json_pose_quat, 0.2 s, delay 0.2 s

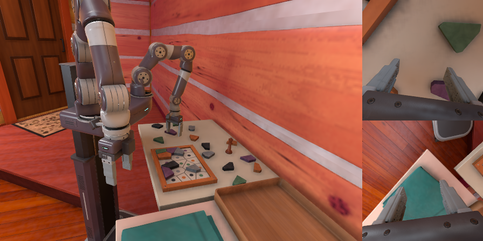R 307 -382 251, -1 0 -100, 1 100 0, 65. L 221 311 59, 0 -1 -100, -95 30 -1, 86. Base. Camera 608 -771 614, -28 88 -38, 94 32 5
{"right": {"position": [0.307, -0.382, 0.251], "rotation": [0.004, -0.004, -1.000, -0.002], "gripper": 0.065}, "left": {"position": [0.221, 0.311, 0.059], "rotation": [0.002, 0.592, -0.806, 0.006], "gripper": 0.086}, "base": [0.000, 0.000, 0.000]}

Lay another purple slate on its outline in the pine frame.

{"right": {"rotation": [0.004, -0.004, -1.000, -0.001]}, "left": {"position": [0.188, 0.380, 0.057], "rotation": [0.001, 0.517, -0.856, 0.001]}}
